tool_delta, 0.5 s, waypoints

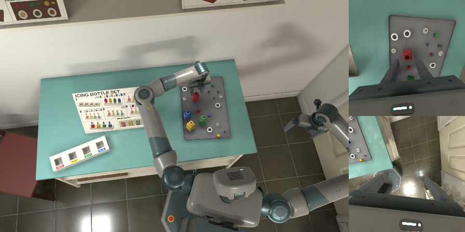R 673 1340 438, 0 100 0, 96 0 -27, 128. L 169 1536 762, 0 100 0, 96 0 28, 54. Base. Camera 1659, 2 93 36, 100 -2 0

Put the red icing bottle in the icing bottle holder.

R500500500 L505502562 B500500500
